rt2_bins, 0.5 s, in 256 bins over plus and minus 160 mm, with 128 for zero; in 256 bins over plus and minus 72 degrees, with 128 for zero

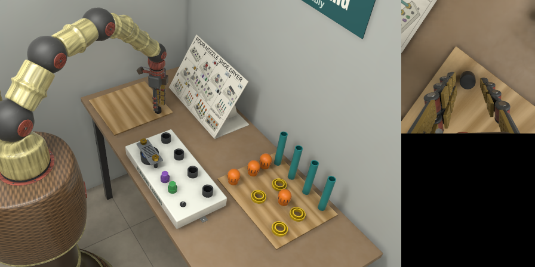R 587 460 806, 0 -1 -100, -57 -82 1, 42. Base. Camera 228 -1116 2144, 25 68 -69, 95 -31 4

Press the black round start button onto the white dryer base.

0 128 128 112 128 128 128 212 128 128 128
